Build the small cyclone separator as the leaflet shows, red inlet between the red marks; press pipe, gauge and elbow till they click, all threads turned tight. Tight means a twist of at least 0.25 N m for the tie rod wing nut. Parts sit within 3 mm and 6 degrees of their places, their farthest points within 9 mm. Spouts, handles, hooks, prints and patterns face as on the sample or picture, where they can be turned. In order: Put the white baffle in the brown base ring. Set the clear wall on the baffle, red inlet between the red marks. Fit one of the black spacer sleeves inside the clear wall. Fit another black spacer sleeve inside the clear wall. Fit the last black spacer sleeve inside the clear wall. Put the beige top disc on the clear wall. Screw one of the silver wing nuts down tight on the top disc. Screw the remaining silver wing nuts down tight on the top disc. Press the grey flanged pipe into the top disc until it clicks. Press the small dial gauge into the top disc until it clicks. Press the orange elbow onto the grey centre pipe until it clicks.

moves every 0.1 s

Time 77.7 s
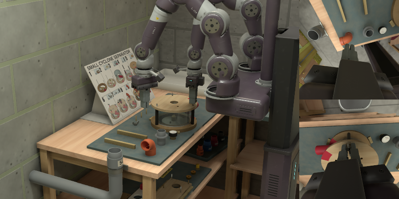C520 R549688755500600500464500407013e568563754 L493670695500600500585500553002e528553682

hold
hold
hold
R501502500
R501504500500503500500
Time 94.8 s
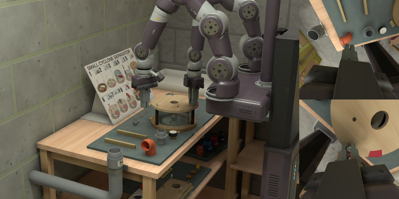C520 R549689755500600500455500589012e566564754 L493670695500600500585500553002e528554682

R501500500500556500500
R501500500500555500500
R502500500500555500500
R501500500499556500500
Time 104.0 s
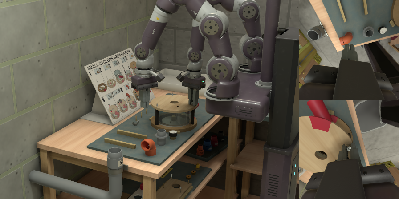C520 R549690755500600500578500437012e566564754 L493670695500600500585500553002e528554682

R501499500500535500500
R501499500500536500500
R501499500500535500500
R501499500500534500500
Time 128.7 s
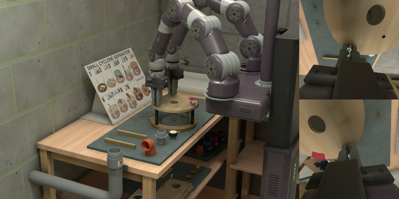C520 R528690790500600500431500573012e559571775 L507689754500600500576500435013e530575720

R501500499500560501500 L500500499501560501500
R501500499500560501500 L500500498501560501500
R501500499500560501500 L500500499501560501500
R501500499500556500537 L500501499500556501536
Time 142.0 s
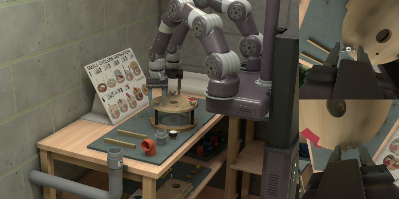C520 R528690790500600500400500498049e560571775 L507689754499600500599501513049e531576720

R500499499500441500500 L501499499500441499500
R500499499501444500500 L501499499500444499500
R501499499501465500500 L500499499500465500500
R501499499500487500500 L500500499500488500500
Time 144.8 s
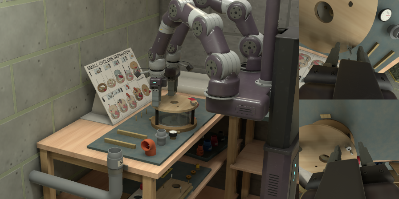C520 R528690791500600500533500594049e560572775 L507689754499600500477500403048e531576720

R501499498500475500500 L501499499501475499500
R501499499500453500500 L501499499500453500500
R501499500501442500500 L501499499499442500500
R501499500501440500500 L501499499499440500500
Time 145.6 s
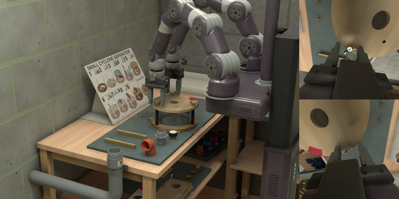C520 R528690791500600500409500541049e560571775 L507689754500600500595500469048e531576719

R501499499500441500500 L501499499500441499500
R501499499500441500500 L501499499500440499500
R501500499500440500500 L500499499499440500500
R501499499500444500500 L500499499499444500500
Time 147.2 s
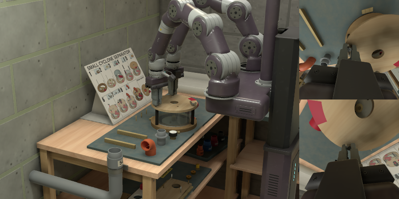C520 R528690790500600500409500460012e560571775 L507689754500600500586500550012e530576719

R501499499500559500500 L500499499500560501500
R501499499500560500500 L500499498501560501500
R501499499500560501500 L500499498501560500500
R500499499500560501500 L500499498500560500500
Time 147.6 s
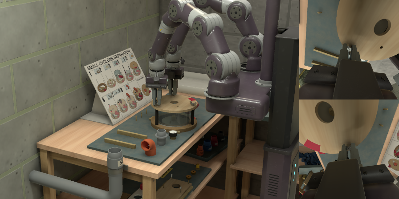C520 R528690790500600500411500546012e560571774 L507689754500600500593500464012e531576719

R500499500500560501500 L499499499500560501500
R500499500500560501500 L499499499500560501500
R500499500500560501500 L500499499501560501500
R500499500500560501500 L500499499501560501500
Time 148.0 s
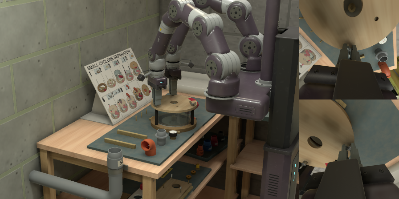C520 R528690790501600500481500598012e560572775 L507689754500600500531500405012e531576719

R500499500500556501537 L500499499501556501537
R500499500500535501500 L500499499500536501500
hold
R501499499500502500500
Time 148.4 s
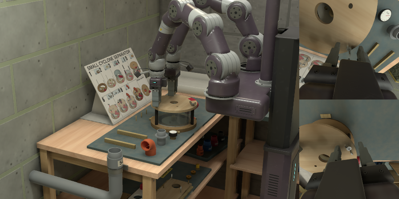C520 R528690790500600500533500594049e560572775 L507689754500600499477499403049e531576719

R501499499500496500500 L500499499501496500500
R500499499500475500500 L500499499501475500500
R500499499500452500500 L501499499500452500500
R500499499501442500500 L501499499500442500500
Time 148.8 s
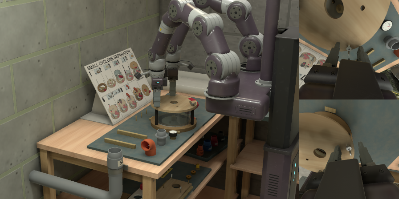C520 R528690790501600500498500600049e560572775 L507689754500600500513500401049e531576719

R501499499501441500500 L501499499500441500500
R501499499500440500500 L501499499500440499500
R501499499500440500500 L501499499500440499500
R500500499500440500500 L500500499499440500500
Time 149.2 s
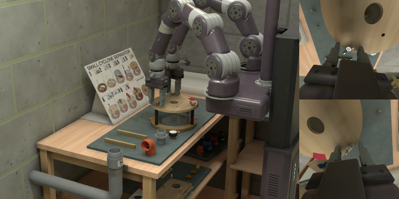C520 R528690790500600500421500561049e560572775 L507689754500600500586500448049e531576719

R500499499500440500500 L500500499499440500500
R501499499500440500500 L501499500500440500500
R501499499501440500500 L501499499500440500500
R501499499501440501500 L501499499500441500500
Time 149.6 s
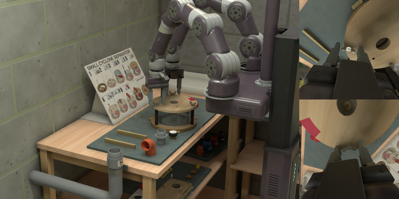C520 R528690790500600500403500476049e560572775 L507689754500600499594500535049e531576719

R501499499500445500500 L500499499500445500500
R501499499500466500500 L500499499500465500500
R500499500500487500500 L501499499500487500500
hold
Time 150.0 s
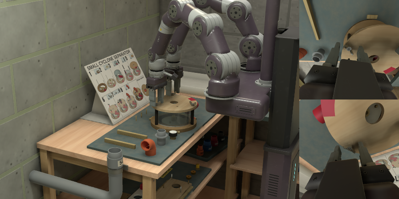C520 R528690790500600500429500429049e560572775 L507689754500600499563501578049e531576719

hold
R501499499500501500460 L500499499501500500460
R501499499500501500460 L500499499501500500460
R500499499500500500460 L501499499500500500460
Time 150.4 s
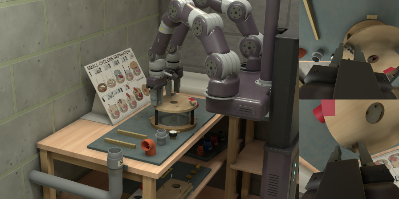C520 R528690791500600500429500430049e560572775 L507689754500600500563500578016e531576719

L501499499500501500484
hold
L501499499500500500500
R501499499500500500469
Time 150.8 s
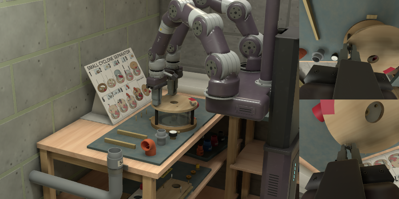C520 R528690791500600500429500430013e560572775 L507689754500600500563500577012e531576719

hold
R501500498500504501500 L501499499500504500500
R501500498500525501500 L501500499500525500500
R501500498500548500500e500501500 L501500499500547500500e497499503
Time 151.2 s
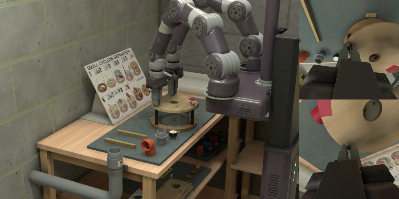C520 R528690791500600500419500441012e560571775 L507689754500600500574500567012e531576719

R501500498499558500500 L501500499500558500500
R500500498499560500500 L501500499500560500500
R500500498499560501500 L501500499500560500500
R499500498500560501500 L501500499500560500500
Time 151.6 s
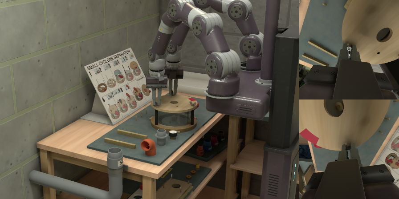C520 R528690791500600500403500524012e561572775 L507689754500600499599500486012e530576720

R499500498500561501500 L501500500501560500500
R498500498500561501500 L501500500501560500500
R498500498500560501500 L501500500501561500500
R498500498500560501500 L501500500501561500500
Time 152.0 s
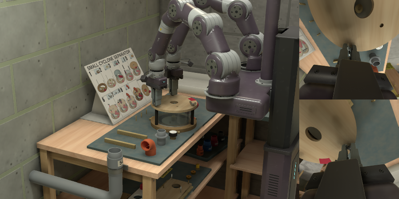C520 R529690790501600500459500591012e560572775 L506689754500600500551500414012e530576720

R498500499500560501500 L501500500501560500500
R498500499500556501537 L501500500501556500537
R499500500500536501500 L501500500501536500500
hold
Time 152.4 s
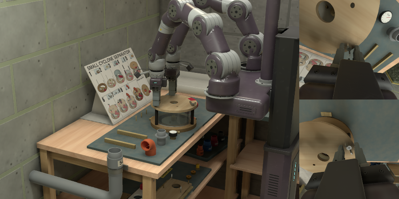C520 R528690790501600500531500595046e560572775 L507689754500600500479500402042e530576720

R500499499500502501500 L501499499500502500500
R501498499500496501500 L501498499500496500500
R501498499501475500500 L501499499500475500500
R500499499501453500500 L501499499500452500500
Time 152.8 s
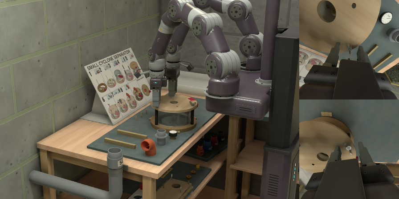C520 R528690790500600500518500598049e560572775 L507689754500600500492500400049e530576720

R500499499500442500500 L501499499500442500500
R500499499500440500500 L501499499500440500500
R501499499500440500500 L501500499500440500500
R501499499500440500500 L500500499500440500500
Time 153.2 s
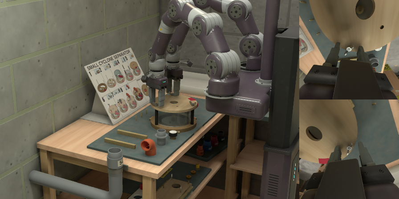C520 R528690790500600500436500577049e560572775 L507689754500600500572500431049e530576720

R501499499501441500500 L500499499500440499500
R500500499501441500500 L501499499500440499500
R500499499500440500500 L501499499499441500500
R501499500500440500500 L501499499499441500500
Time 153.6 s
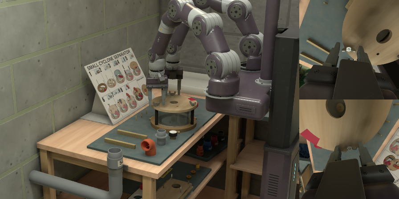C520 R528690790500600500400500498049e560572775 L507689754500600500599500513049e530576720

R501499500500440500500 L501499499500440500500
R501499499500444500500 L501499499500444500500
R500499499500465501500 L500499499500465500500
hold
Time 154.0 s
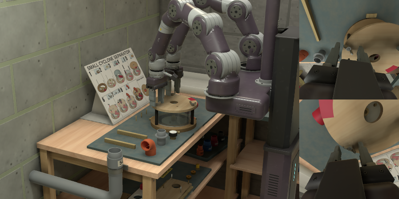C520 R528690790500600500428500431049e560572775 L507689754500600499564501577049e530576720

R501499499 L501500499500498500500
R501499499501500500500
hold
hold
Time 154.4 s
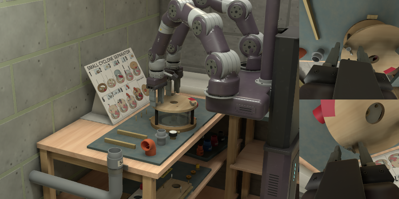C520 R528690791500600500429500430049e560572775 L507690754500600499563501578049e530576720

R501499499500500500460 L500499499500500500460
R501499499500500500460 L500499499500500500460
R501499499500500500460 L501499499501500500469
hold
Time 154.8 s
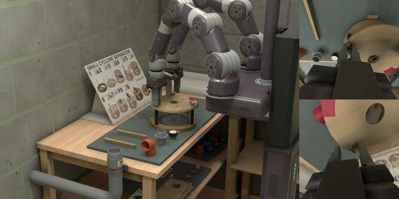C520 R528690790500600500429500430049e560572775 L507689754500600500563500578012e530576720

hold
R501499499500500500472
hold
hold
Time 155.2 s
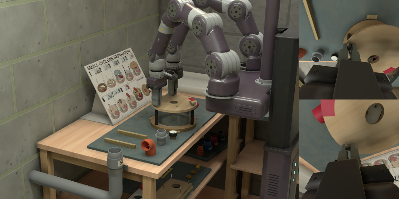C520 R528690790500600500429500430012e560572775 L507689754500600500563500578012e530576720

R501499499500504500500 L501499499500504500500
R501499499500525500500 L501499499500525500500
R501499499500548500500 L500499499500548500500
R501499499499558500500 L501499499500558500500
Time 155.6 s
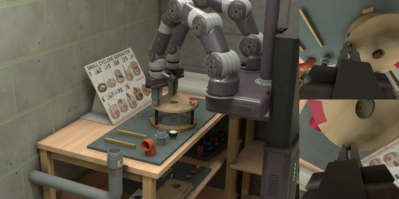C520 R528690790500600500408500460012e560572775 L507689754500600500587500550012e530576720

R501499499499559500500 L501499499500559500500
R500499499500560500500 L501499499501560500500
R500499499500560501500 L501499499501560500500
R500499499500560501500 L501499499500560500500
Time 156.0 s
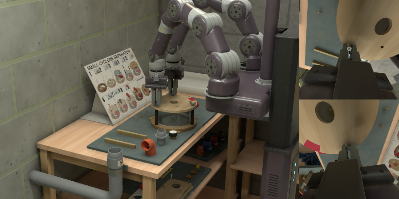C520 R528690790500600500411500546012e560572775 L507690754500600500593500464012e530576720

R500499499500560501500 L501499500500560500500
R500499499500560501500 L501499500501560500500
R500499499500560501500 L501499499501560500500
R500499499500560501500 L502499499501560500500
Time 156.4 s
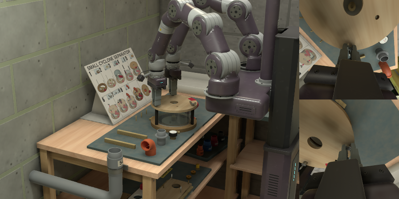C520 R528690790501600500470500595012e560572775 L506690754500600500540500409012e530576720

R500499499500555501537 L502499499500556500537
R500499499500535501500 L501499499500535500500
hold
hold
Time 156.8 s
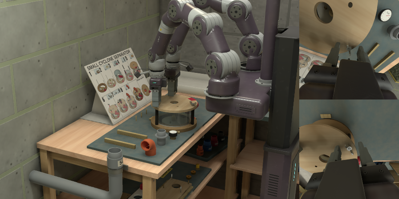C520 R528690790500600500534500594049e560572775 L507689754500600500477500403049e530576720

R501500500500496500500 L501499499501496500500
R501500500500475500500 L501499499500475500500
R501499499500453500500 L500499499500453500500
R501499499501442500500 L500500500500442500500
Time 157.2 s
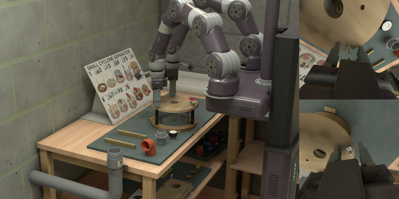C520 R528690790500600500498500600049e560572775 L507689754500600500513500401049e530576720

R500499499501440500500 L501500499500440500500
R500499499500440500500 L501499499500440500500
R501499499500440500500 L501499499500440500500
R501499499500440500500 L501499499500440499500
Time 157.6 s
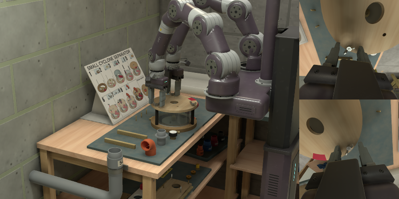C520 R528690790500600500421500561049e560572775 L507690754499600500586501448049e530576720

R501499499501440500500 L501499499500441499500
R500499499501440500500 L500499499499441500500
R500499499500441500500 L500499499499440500500
R501499499500441500500 L501499499500440500500
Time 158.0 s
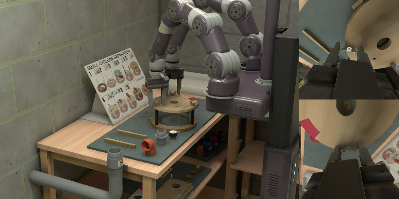C520 R528690790500600500403500476049e560572775 L507690754500600499594500534049e530576720

R501499499500444500500 L501499499500444500500
R501499499500465500500 L501499499500465500500
R501499499500488500500
L500499499500498500500
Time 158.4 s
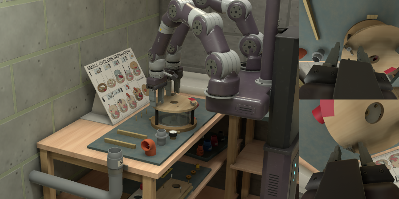C520 R528690790500600500429500430049e560572775 L507689754500600500563501577049e530576720

hold
hold
R500499499500500500460 L501500499500501500460
R500499499500500500460 L501500499500501500460
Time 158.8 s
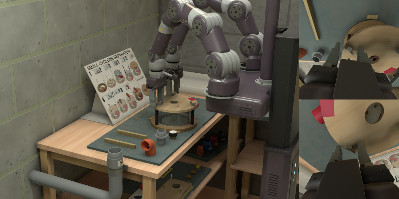C520 R528690790500600500429500430030e560572775 L507690754500600499563501578034e530576720

R501499499500500501470 L501499500501500500466
hold
L501499499500500500500
R501499499500500500500
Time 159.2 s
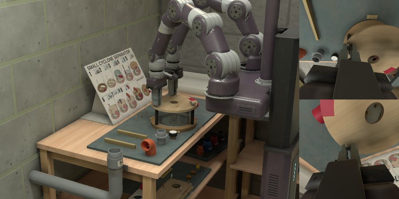C520 R528690790500600500429500430012e560572775 L507690754500600500563500578012e530576720

R501499499500503500500 L501499499500503500500
R501499499500516500500 L501499499500516500500
R501499499500531500500 L501499499500531500500
R501499499500538500500 L501499499500539500500
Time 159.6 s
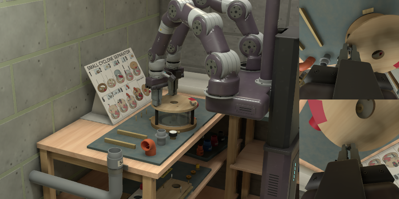C520 R528690790500600500411500455012e560572775 L507690754500600500584500554012e530576720

R501499499500540500500 L501499499500540500500
R501499499500540500500 L500499499500540500500
R501499499500540500500 L500499499500540500500
R501499499500540500500 L500499499501539500500
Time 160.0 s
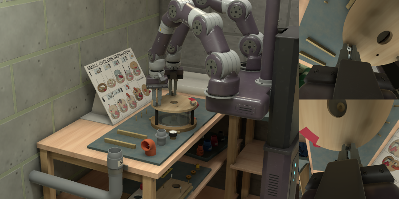C520 R528690790500600500401500514012e560572775 L507690754500600499600500497012e530576720

R500499499500540500500 L500499499501539500500
R500499499500539500500 L500499499501540500500
R500499499500539500500 L500499499500540500500
R500499499500540500500 L500499499500540500500
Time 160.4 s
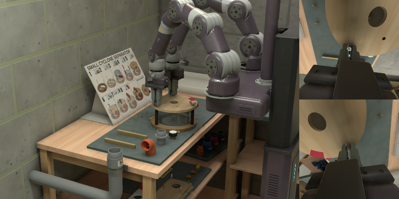C520 R528690790501600500426500567012e560572775 L507690754500600500581500442012e530576720

R500499499500540501500 L501499499501540500500
R500499499500540501500 L501499499501540500500
R500499499500540501500 L501499499501539500500
R500499499500539501500 L501499499501539501500
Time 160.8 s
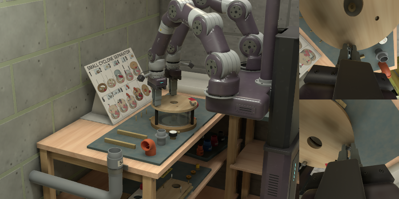C520 R528690790501600500476500597012e560572775 L507690754500600500534500406012e530576720

R500499500500539501500 L501499499501540500500
R500499500500540501500 L501499499500540500500
R500499500500537501500 L500499499500537500500
R500499500500523501500 L500499499501523500500
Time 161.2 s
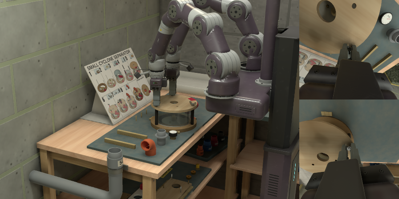C520 R528690790501600500530500595012e560572775 L507690754500600500480500402012e530576720

R500499500500509501500
hold
L501499499500500500500
hold
hold
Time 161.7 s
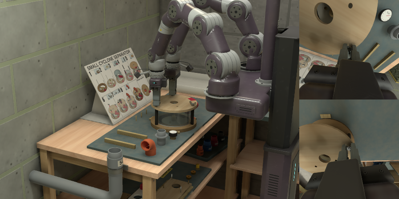C520 R528690790500600500534500594012e560572775 L507690754500600500477500403012e530576720

R500499500500499500537 L501499499500500500537
hold
R501499499
hold
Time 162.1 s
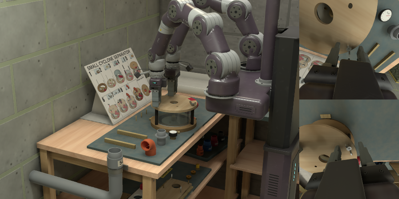C520 R528690791501600500533500594049e560572775 L507690754500600500477500403049e530576720

R501499499500496500500 L500499499501496501500
R501499499500475500500 L500499499500475501500
R501499499501453500500 L501499499500453500500
R501499499501442500500 L501499499500442500500
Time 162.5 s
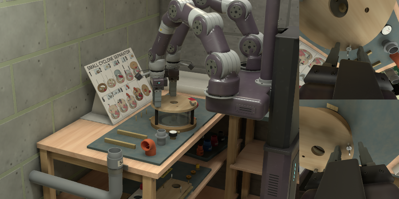C520 R528690790501600500487500599049e560572775 L507690754500600500523500403049e531576720

R501499499500440500500 L501499499500440500500
R500499499500440500500 L501499499500440499500
R500499499500441500500 L500499499500440499500
R501499499500440500500 L500499499500440500500
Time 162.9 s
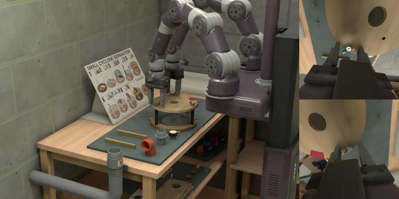C520 R528690790500600500414500552049e560572775 L507690754500600500591500458049e530576719

R501499499501440500500 L501499499499440500500
R501499499501440500500 L501499499499441500500
R501499499500440500500 L501499499500441500500
R501500499500440500500 L501499499500440500500
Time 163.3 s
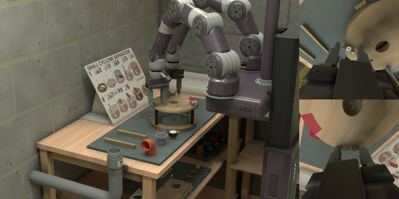C520 R528690790500600500406500465049e560572775 L507689754500600500590500544049e531576720

R500500499500445500500 L500499499500444500500
R500499499500466500500 L500499500500465500500
R501499499500487500500
R501499499 L501500499500498500500
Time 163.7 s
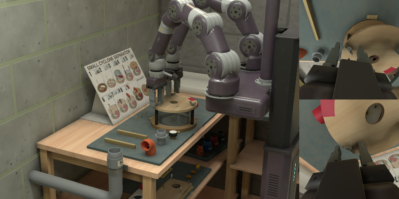C520 R528690790500600500429500429049e560572775 L507689754500600499563501578049e530576720

hold
hold
R501499499500501500460 L501499499501501500460
R501499499500501500460 L501499499501500500460
